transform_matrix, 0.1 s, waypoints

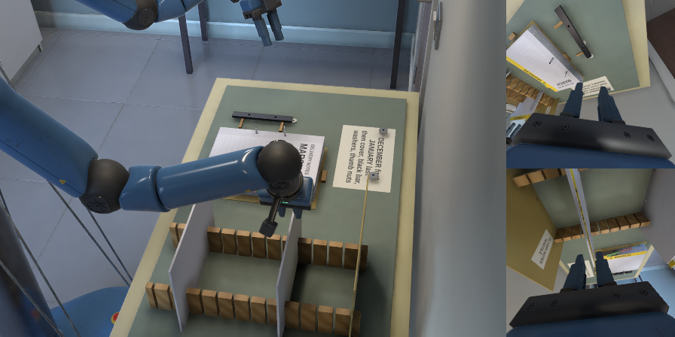R 639 -154 250, 7 40 -92, -98 18 0, 22. L 595 482 244, 30 -36 -88, 76 65 0, 30. Base. Camera 651 -1073 1214, -6 73 -68, 100 3 -6
right matrix: -0.163 -0.984 0.067 0.639 -0.901 0.176 0.397 -0.154 -0.403 0.004 -0.915 0.250; gripper: 0.022
left matrix: -0.574 0.761 0.301 0.595 0.673 0.648 -0.355 0.482 -0.466 -0.001 -0.885 0.244; gripper: 0.030
base: 0.000 0.000 0.000

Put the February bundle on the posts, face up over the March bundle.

right matrix: -0.168 -0.984 0.053 0.634 -0.940 0.176 0.291 -0.164 -0.296 -0.001 -0.955 0.200
left matrix: -0.580 0.757 0.300 0.596 0.671 0.653 -0.351 0.482 -0.462 -0.002 -0.887 0.245
base: 0.001 -0.001 0.000
